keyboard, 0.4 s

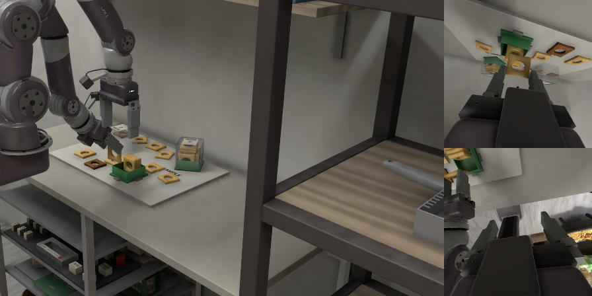R -236 547 1429, 0 100 0, 74 0 -67, 94. L -294 678 1619, 44 72 53, -79 3 61, 51. Base. Camera 796, 2 38 92, 100 -5 0

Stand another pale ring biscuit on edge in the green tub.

L> d4 f7 s10 i3 e4 x3
